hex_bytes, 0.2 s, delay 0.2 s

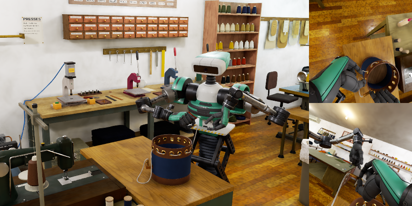R 220 578 1694, 69 67 -28, 48 -70 -52, 0, tips 18 36 106, 20 54 108, 6 45 62, -10 43 56, -22 42 51. L 293 545 1634, -83 49 27, -35 -83 43, 8, tips 15 -31 124, 15 -63 126, 7 -44 74, -10 -40 66, -22 -39 59. Base. Camera 1708, 0 25 97, 100 -2 0

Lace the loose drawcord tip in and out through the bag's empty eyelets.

7688DA86C7BF7CC79FFFF8008008008008008008008008008008008008008008008068258537E683C7A7EB7800800800800800800800800800800800800800800800800800800
